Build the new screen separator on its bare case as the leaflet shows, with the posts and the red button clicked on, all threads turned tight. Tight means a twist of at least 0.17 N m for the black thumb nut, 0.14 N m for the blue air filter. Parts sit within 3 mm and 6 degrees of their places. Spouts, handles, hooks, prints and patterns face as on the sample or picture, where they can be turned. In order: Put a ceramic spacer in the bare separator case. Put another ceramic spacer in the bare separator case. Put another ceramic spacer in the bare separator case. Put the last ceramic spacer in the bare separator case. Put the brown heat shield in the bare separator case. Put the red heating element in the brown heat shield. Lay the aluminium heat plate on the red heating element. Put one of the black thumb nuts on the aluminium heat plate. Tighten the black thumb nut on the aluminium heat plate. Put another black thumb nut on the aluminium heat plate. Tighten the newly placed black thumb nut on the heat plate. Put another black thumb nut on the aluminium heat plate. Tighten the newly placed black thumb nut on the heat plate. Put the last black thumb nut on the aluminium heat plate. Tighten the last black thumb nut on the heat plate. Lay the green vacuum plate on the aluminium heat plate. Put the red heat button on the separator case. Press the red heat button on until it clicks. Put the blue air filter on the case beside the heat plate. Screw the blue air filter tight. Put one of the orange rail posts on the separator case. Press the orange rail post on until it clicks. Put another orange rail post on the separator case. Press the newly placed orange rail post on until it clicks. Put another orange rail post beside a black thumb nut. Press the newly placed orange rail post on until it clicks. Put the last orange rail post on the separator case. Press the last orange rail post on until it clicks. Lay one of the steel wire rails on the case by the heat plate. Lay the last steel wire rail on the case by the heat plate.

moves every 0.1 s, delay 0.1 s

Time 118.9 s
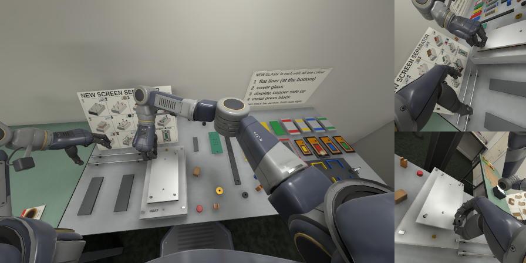C551 R455626317499600500484500401016t514529624i524560626m506562625r490543556l478542551e526571316 L403614310500600500431500428086t515504625i523403626m507403625r490460566l478461560e388606231 E494552

R501501499m500494498
hold
hold
R501501499
R501502499
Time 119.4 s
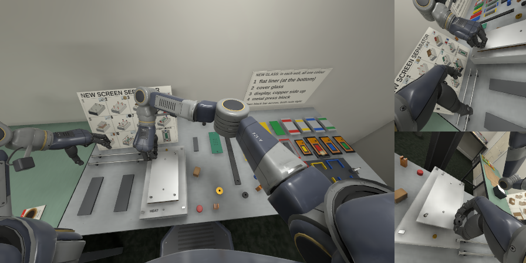C551 R455627317500600500484500401017t514529624i524560626m506562625r490543556l478542551e526572316 L403614309500600500431500428086t515504625i523403626m507403625r490460566l478461560e389606230 E494552

R501503499
R501503499500503500500
R501502499500515500500
R501501498501530500500t502514496m500494497
R501501499501543500500t502516495i499493497m500493497e548509510
